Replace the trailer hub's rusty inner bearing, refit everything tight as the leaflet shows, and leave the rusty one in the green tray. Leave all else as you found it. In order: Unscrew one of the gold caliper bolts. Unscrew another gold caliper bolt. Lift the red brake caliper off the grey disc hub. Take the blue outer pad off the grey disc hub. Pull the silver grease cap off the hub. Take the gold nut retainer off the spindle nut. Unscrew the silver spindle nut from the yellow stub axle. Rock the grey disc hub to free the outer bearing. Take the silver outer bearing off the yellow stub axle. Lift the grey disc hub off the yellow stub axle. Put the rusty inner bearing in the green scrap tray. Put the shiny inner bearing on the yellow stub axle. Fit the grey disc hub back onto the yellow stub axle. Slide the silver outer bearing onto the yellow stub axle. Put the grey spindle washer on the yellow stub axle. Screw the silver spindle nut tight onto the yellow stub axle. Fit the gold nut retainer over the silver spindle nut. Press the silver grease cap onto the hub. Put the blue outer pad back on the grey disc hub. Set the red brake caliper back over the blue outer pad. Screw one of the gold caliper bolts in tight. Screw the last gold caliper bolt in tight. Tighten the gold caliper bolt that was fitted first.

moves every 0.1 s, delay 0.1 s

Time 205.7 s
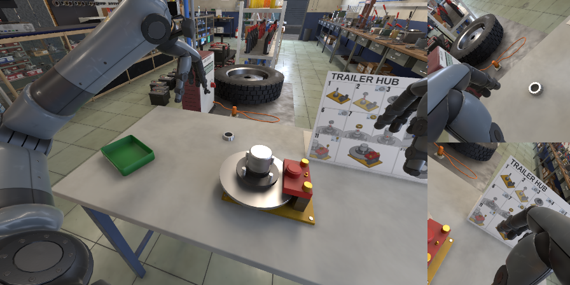C537 R576544308499600500544501590096t517487622i529606624m506607625r482607621e623531226 L487548370500600500456500410096t517513622i529394623m506393625r482393621e409553318 E525537

hold
R500498500 L500498500
R500494500e500495500 L500494500e500495500
R500489500e500489500 L500489500e500489500
R500484500e500483500 L500484499e499483500
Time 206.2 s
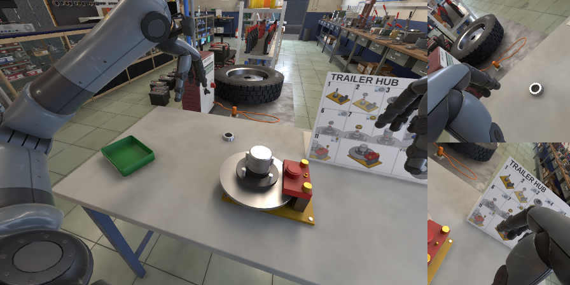C537 R576544308499600500544501590096t517487622i529606624m506607625r482607621e623530226 L487547370500600499456500410096t517513622i529394623m506393625r482393621e409553318 E525537

R500480499e500480500 L500480499e500480500
R500476499e500478501 L500475500e501478501
R500475500e499478501 L500474500e502477501
R500479500e499480501 L500479500e501480501
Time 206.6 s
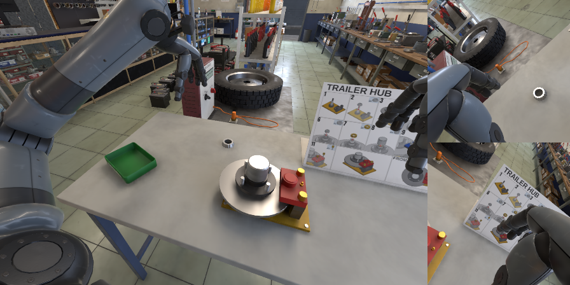C537 R576542308499600500544501590096t517487622i529606624m506607625r482607621e623530227 L487546370500600500456500410096t517513622i529394623m506393625r482393621e409552318 E525537

R500481500e500481500 L500482500e500482500
R500480500e500480500 L500480500e500481500
R500479500e500480500 L500479500e500480500
R500481500e500481500 L500480499e500480500
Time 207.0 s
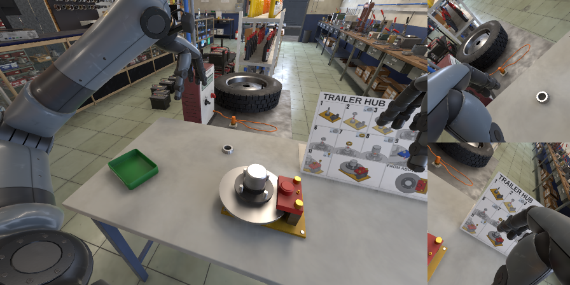C537 R576542308499600500544501590096t517487622i529606624m506607625r482607621e623530227 L487546370500600499456500410096t517513622i529394623m506393625r482393621e410552318 E525537

R500482500e500481500 L500482500e499481499
R500481500e500481500 L500481500e500481500
R500480500e500481500 L500481500e500481500
R499482499e500481500 L500482500e500482500
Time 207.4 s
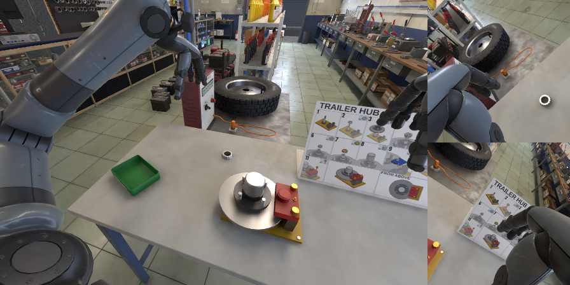C537 R576542308499600500544501590096t517487622i529606624m506607625r482607621e623530227 L487546370500600500456500410096t517513622i529394623m506393625r482393621e409552318 E525537

R499481499e500481500 L500481500e500481500
R500480500e500481500 L500480499e500480500
R500482500e500482500 L500482499e499482500
R500482500e500481500 L500481500e500482500
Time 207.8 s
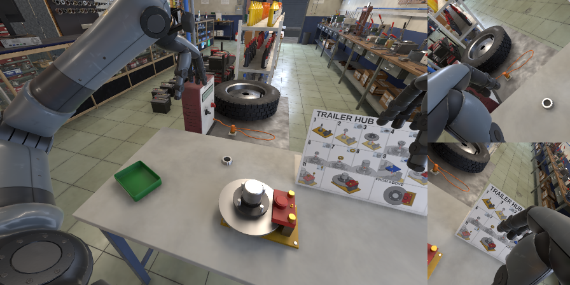C537 R576542308499600500543501590096t517487622i529606623m506607625r482607621e623530227 L487546370500600500456500410096t517513622i529394623m506393625r482393621e409552318 E525537

R500481500e500481500 L500481500e500481500
R500481500e500481500 L500482500e500481500
R500481500e500481500 L500481500e500481500
R500482500e500481499 L500481500e499481500
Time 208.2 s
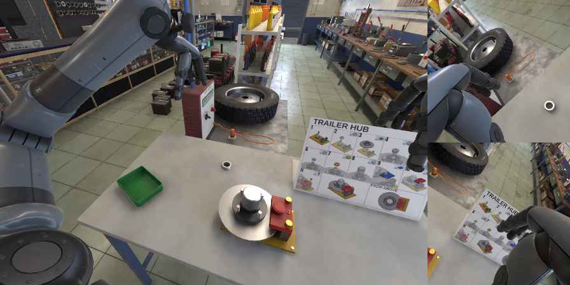C537 R576542308499600500544501590096t517487622i529606624m506607625r482607621e623530227 L487546370500600500456500410096t517513622i529394623m506393625r482393621e409552318 E525537

R500486500e501483498 L500486500e498483498
R500491499e501487498 L500492500e497488498
hold
hold
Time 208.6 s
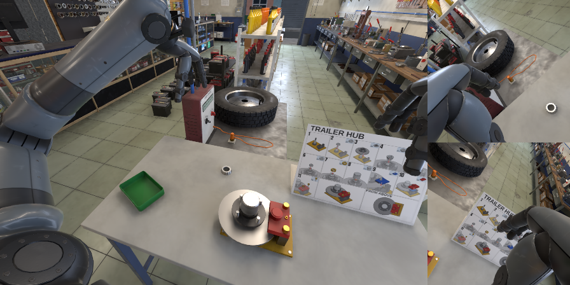C537 R576544308499600500543500590096t517487622i529606623m506607625r482607621e623531226 L487548370500600500456500410096t517513622i529394623m506393625r482393621e409553318 E525537

hold
L500499500
hold
hold
Rr500498500
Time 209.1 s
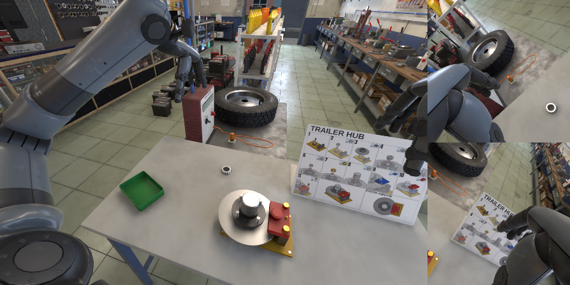C537 R576544308499600500544501590096t517487622i529606624m506607625r482607621e623531226 L487548370500600499456500410096t517513622i529394623m506393625r482393621e409553317 E525537

Rr502475501
Rr505446485
Rr504442459
Rr502464447
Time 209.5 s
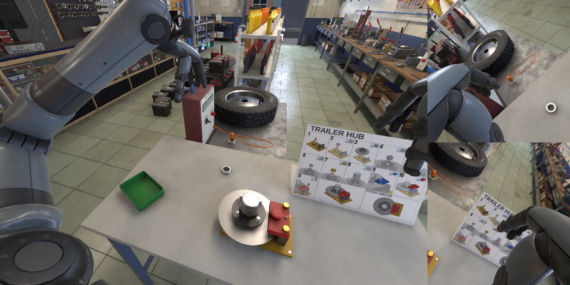C537 R576544308499600500544501590096t517487622i529606624m506607625r486563614e623531226 L487548370500600499456500410096t517513622i529394623m506393625r482393621e409553317 E525537

Rr500488467
hold
Rr500500495
hold
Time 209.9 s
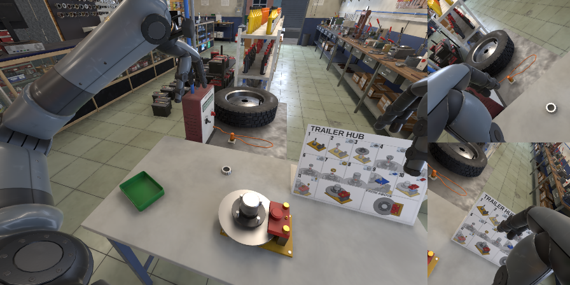C537 R576544308499600500544501590096t517487622i529606624m506607625r487540571e623531226 L487548370500600500456500410096t517513622i529394623m506393625r482393621e409553317 E525537

R500500501500501501500
R499501501500502502500
R499503502501504504500
R498505503501506506500
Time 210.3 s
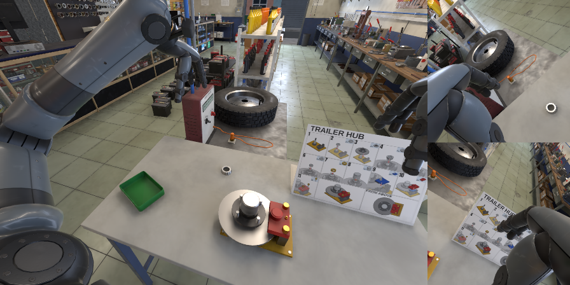C537 R575545309497600500546501589096t517487622i529606623m506607625r487540567e623531226 L487548370500600500456500410096t517513622i529394623m506393625r482393621e409553317 E525537

R498506503501508508500
R498507504501509509500
R497508505502511511500e501501497
R496510506502514514500e501502497
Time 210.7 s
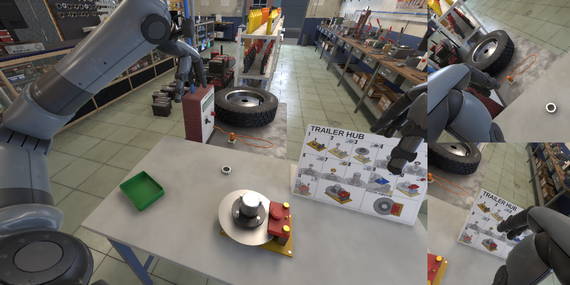C537 R574548311485599503556506583096t517487622i529606623m506607625r487540567e624532226 L487548370500600499456500410096t517513622i529394623m506393625r482393621e409553317 E525537

R497511506501517515500e501503498
R498512507501519516500e501503498
R497512509501520518500e502504498
R498514509501522520500e502506498
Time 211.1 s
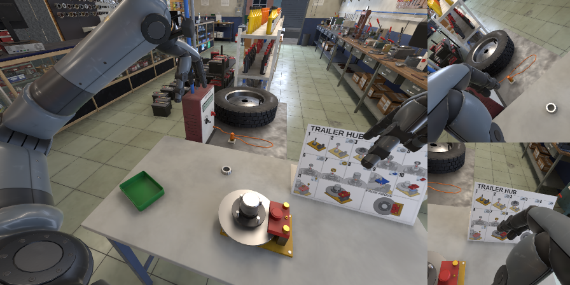C537 R572552314464593512573520565096t517487622i529606624m506607625r487540567e624534225 L487548370500600499456500410096t517513622i529394623m506393625r482393621e409553317 E525537

R499515508500525521500e502506497
R499516508499526521500e502506497
R500517508498528522500e502506498
R502518508498531523500e502506497
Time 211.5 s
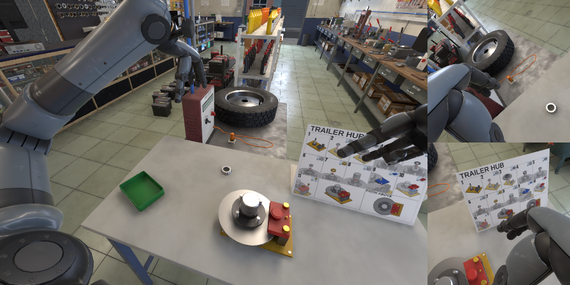C537 R571559319444578529582545535096t517487622i529606624m506607625r487540567e625536224 L487548370500600500456500410096t517513622i529394623m506393625r482393621e409553318 E525537

R503519508497532523500e502506496
R504521506495533524500e502508497
R506522505494535524500e502507496
R507523504493537524500e502506496
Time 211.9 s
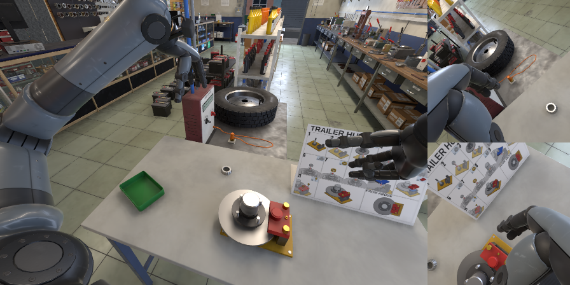C537 R572567323441559555567574493096t517487622i529606623m506607625r487540567e626539223 L487548370500600499456500410096t517513622i529394623m506393625r482393621e409553317 E525537

R507524502492538524500e502507496
R507526500491538524500e501506496
R507526498490538524500
R508527496488539523500
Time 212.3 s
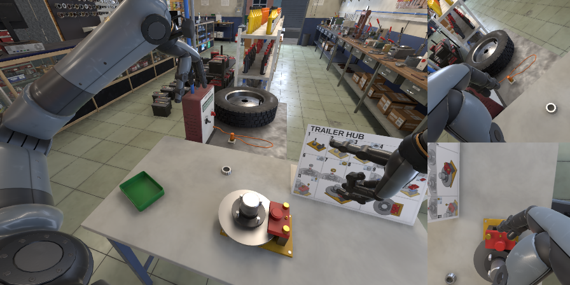C537 R576578325460549577521587456096t517487622i529606623m506607625r487540567e627542221 L487548370500600500456500410096t517513622i529394623m506393625r482393621e409553317 E525537

R507528494487539522500
R506528492486539522500
R505528490485539522500
R504527489485538521500
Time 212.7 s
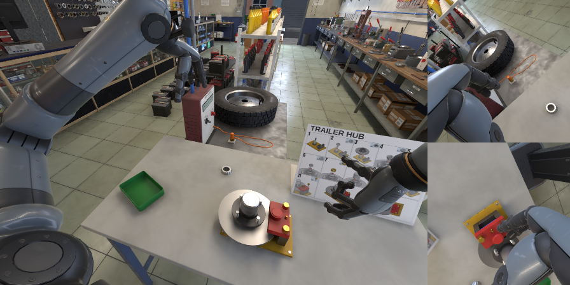C537 R580590322491557581461573444096t517487622i529606623m506607625r487540567e627546219 L487548370500600499456500410096t517513622i529394623m506393625r482393621e409553317 E525537

R502526488485537520500e500501495
R501525487484535519500e500502496
R499523488484534518500
R498522488484533517500
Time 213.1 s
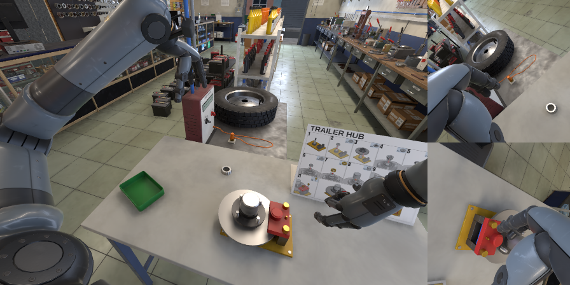C537 R582603316513576564417543466096t517487622i529606623m506607625r487540567e628547217 L487548370500600499456500410096t517513622i529394623m506393625r482393621e409553317 E525537

R497520488484531516500
R497518488485529515500
R496516489486528514500
R496514490487526513500
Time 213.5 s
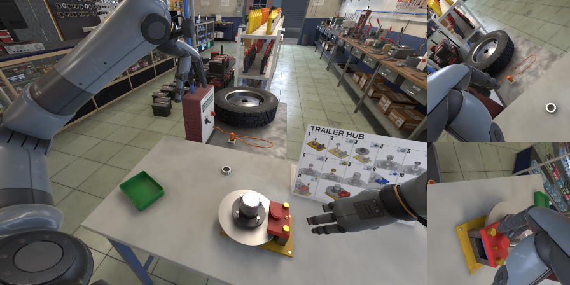C537 R580612310517592536402517502096t517487622i529606623m506607625r487540567e628549215 L487548370500600499456500410096t517513622i529394623m506393625r482393621e409553317 E525537

R496512491487523511500
R496510492488520510500
R496509494490518509500
R497508495492516508500
